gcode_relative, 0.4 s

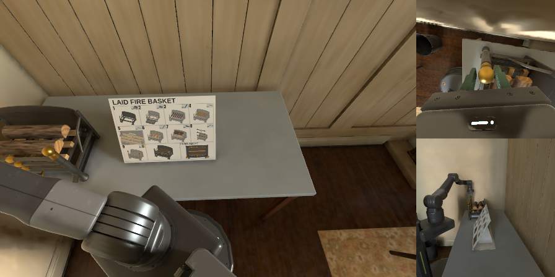R 768 245 229, 0 0 -100, 81 -59 0, 41. Base. Camera -123 -54 810, 34 -43 -83, -78 -62 0

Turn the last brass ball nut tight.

G91 G1 X0.0 Y0.2 Z-0.4 A0.0 B0.2 C47.5 S40.8
